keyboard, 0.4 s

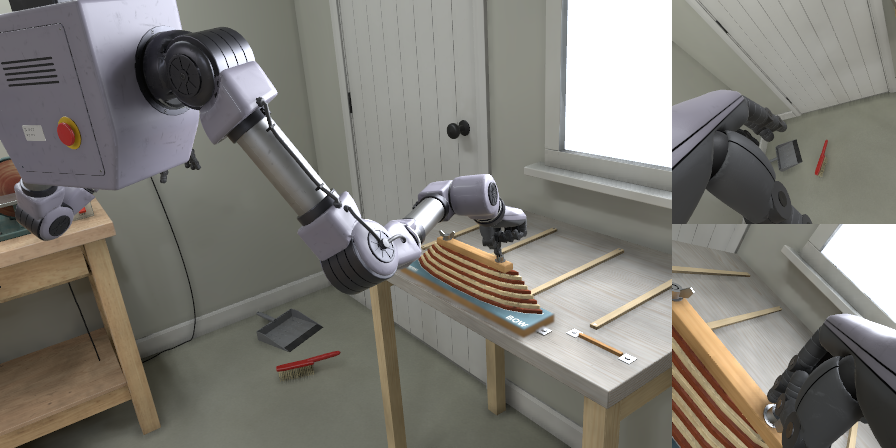R 287 534 1110, 10 98 14, 61 -17 77, 0, tips 21 44 80, 20 46 124, 5 43 75, -11 40 66, -27 38 60. L -473 368 1474, 0 100 1, -52 1 -86, 96, tips 15 12 123, 26 -105 124, 5 -106 125, -16 -106 122, -39 -100 104. Base. Camera 661, -5 36 93, 99 13 0

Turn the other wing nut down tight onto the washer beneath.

R> d6 s6 e16 index 0 4 1
